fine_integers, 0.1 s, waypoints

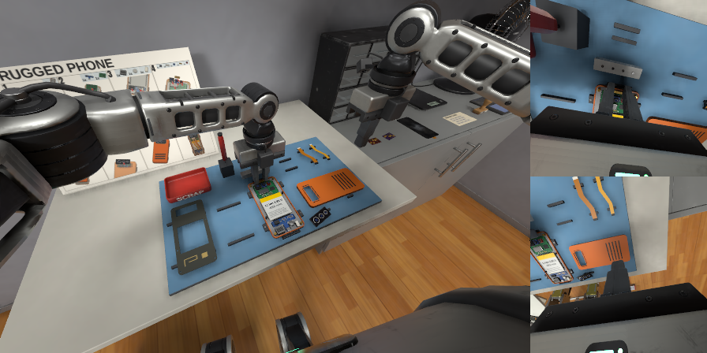R 408 -328 140, 0 0 -100, 16 -99 0, 0. L 457 -98 29, 0 0 -100, 15 -99 0, 16. Base. Head -15 47. Camera 117 -20 411, 65 -17 -74, -26 -97 0
40790,-32843,14047,-31315,-2485,20,0,45688,-9779,2865,31281,2419,38,1568,0,0,0,-2595,8283

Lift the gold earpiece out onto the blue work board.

40802,-32826,14055,-31333,-2508,-61,16,45522,-9635,4656,31324,2413,13,1443,24,11,3,-2617,8278
